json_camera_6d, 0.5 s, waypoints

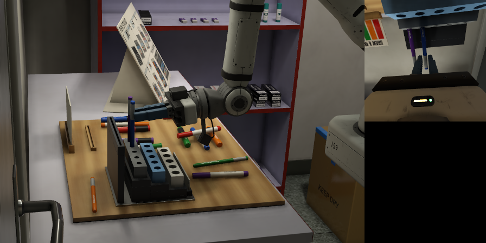R -97 -15 1319, -97 17 -18, 23 35 -91, 15. Base. Camera 630, 4 -93 -36
{"arm": {"position": [-0.097, -0.015, 1.319], "rotation": [0.096, 0.919, 0.382, 0.230, 0.352, -0.907], "gripper": 0.015}, "base": [0.000, 0.000, 0.000]}

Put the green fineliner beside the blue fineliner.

{"arm": {"position": [-0.031, -0.017, 1.354], "rotation": [0.384, 0.920, 0.082, -0.219, 0.177, -0.960], "gripper": 0.023}, "base": [0.000, 0.000, 0.000]}
